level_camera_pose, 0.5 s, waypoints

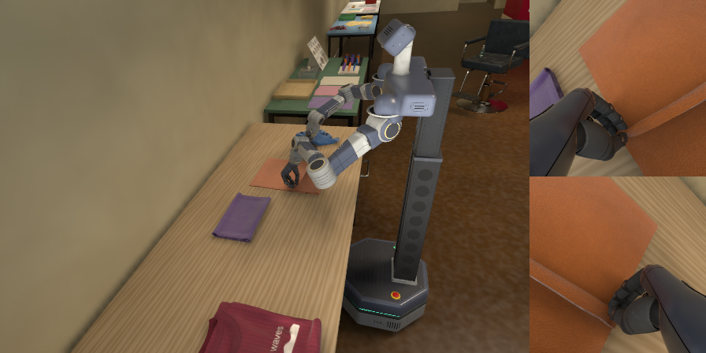R 166 934 1626, 32 94 -12, -88 34 34, 0, tips 17 45 122, 21 54 125, 4 54 125, -12 49 122, -27 51 109. L 69 934 1383, 31 94 -12, 88 -33 -35, 0, tips 16 -41 123, 22 -55 126, 4 -54 125, -12 -49 122, -28 -51 109. Base. Camera 1801, -5 54 84, 100 9 0
R541733656532594488412534534000t500500500i500500500m500500500r500500500l500500500 L517734596531594488588467465000t500500500i500500500m500500500r500500500l500500500 B500500500

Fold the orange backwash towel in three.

R541735656531594488412534534000t500512494i499491496m500495498 L517735596531594488588467466000t501486493i498510496m501504498r500499500
